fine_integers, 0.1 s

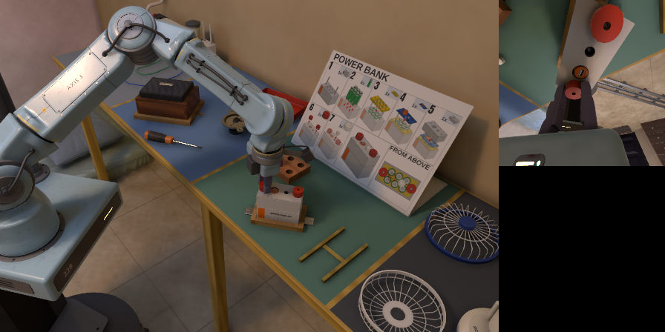R 586 194 101, 0 0 -100, 55 -84 0, 22. Base. Camera 706 -486 725, -18 76 -63, 97 23 0
58575,19448,10079,30089,8984,-13,2239,0,0,0

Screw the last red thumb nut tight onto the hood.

58191,19244,9926,31149,4134,-7,1340,-1,-5,0
